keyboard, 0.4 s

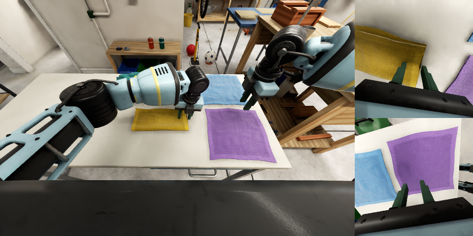R 264 343 311, 0 100 0, 0 0 -100, 31. L 33 458 331, -14 99 0, 99 14 1, 38. Base. Head 0 55. Camera 1304, 0 82 57, 100 0 0

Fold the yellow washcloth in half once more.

L> d1 f11 x3
